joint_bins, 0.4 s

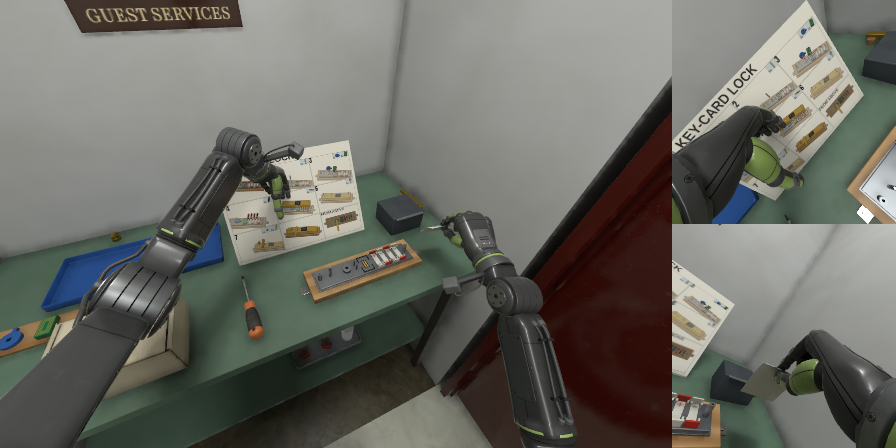R joints 1 18 14 116 31 -28 -8, 550 -337 1031, 82 3 -57, 57 -2 82, 0, tips 16 41 124, 17 51 125, 7 45 63, -10 43 56, -22 42 51. L joints 68 8 -38 62 35 -83 27, 668 65 1046, -8 -12 -99, -99 9 7, 80, tips 15 1 125, 21 -94 126, 4 -94 125, -12 -95 122, -28 -96 107. Torso joints 475. Base. Head -6 41. Camera 111 -20 1452, 75 -8 -66, -11 -99 -1

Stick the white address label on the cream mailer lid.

127 130 129 127 130 129 128 0 128 128 128 128 128 128 128 128 128 128 128 128 128 128 128 128 127 127 128 127 128 129 211 128 128 128 128 128 128 128 128 128 128 128 128 128 128 128 128 92 187 164 128 128
